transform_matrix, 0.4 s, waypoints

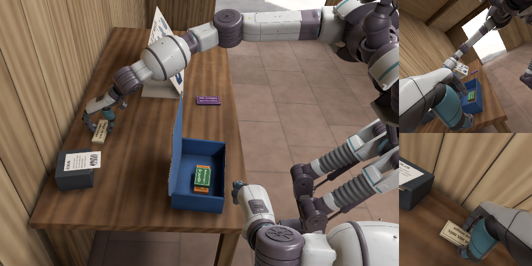R 1034 -45 801, 3 -1 -100, 100 -2 3, 39, tips 21 27 153, 30 86 155, 6 86 154. L 543 467 993, 3 -37 -93, -16 91 -37, 54, tips 21 -21 154, 30 -95 155, 6 -95 155. Base. Camera 714 922 1673, -6 -74 -67, -100 2 7
right matrix: 0.023 0.999 0.028 1.034 1.000 -0.023 -0.009 -0.045 -0.009 0.028 -1.000 0.801; gripper: 0.039; thumb: 0.021 0.027 0.153; index: 0.030 0.086 0.155; middle: 0.006 0.086 0.154
left matrix: -0.986 -0.162 0.033 0.543 -0.163 0.914 -0.372 0.467 0.030 -0.373 -0.927 0.993; gripper: 0.054; thumb: 0.021 -0.021 0.154; index: 0.030 -0.095 0.155; middle: 0.006 -0.095 0.155
base: 0.000 0.000 0.000

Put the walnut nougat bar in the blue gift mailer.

right matrix: 0.024 0.999 0.030 1.034 1.000 -0.024 -0.011 -0.046 -0.010 0.031 -0.999 0.844; gripper: 0.024; thumb: 0.024 0.062 0.142; index: 0.029 0.062 0.148; middle: 0.007 0.074 0.150
left thumb: 0.021 -0.021 0.153
